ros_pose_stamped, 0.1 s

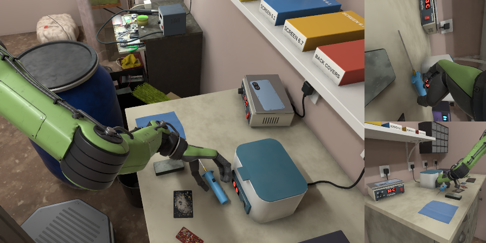R 291 -631 27, -30 -63 -71, 84 -53 12, 42, tips 15 18 124, 21 75 126, 4 75 125, -12 77 122. Camera -139 -774 728, 61 35 -71, 50 -87 0
pose: {position: {x: 0.2907, y: -0.6312, z: 0.0265}, orientation: {x: 0.821, y: 0.427, z: -0.301, w: 0.228}}
gripper: {position: 0.0424}
thumb: {thumb_x: 0.0150, thumb_y: 0.0178, thumb_z: 0.1244}
index: {index_x: 0.0212, index_y: 0.0752, index_z: 0.1259}
middle: {middle_x: 0.0038, middle_y: 0.0753, middle_z: 0.1254}
ring: {ring_x: -0.0121, ring_y: 0.0770, ring_z: 0.1217}

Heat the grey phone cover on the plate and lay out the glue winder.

pose: {position: {x: 0.2910, y: -0.6298, z: 0.0181}, orientation: {x: 0.824, y: 0.430, z: -0.297, w: 0.220}}
gripper: {position: 0.0426}
thumb: {thumb_x: 0.0152, thumb_y: 0.0182, thumb_z: 0.1246}
index: {index_x: 0.0213, index_y: 0.0754, index_z: 0.1259}
middle: {middle_x: 0.0038, middle_y: 0.0747, middle_z: 0.1247}
ring: {ring_x: -0.0122, ring_y: 0.0768, ring_z: 0.1217}
